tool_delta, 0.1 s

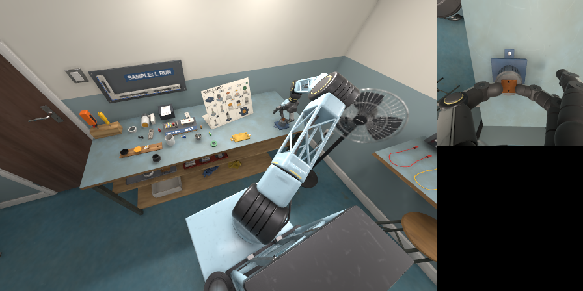R 523 791 884, 1 100 0, -28 0 96, 22, tips 0 -26 157, 30 100 173, 0 19 160, -30 101 174. Base. Camera 857, 0 79 62, 100 0 0

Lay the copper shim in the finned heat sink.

R500500500500500500506t500496500i500503499m500504500r500502499 B500500500
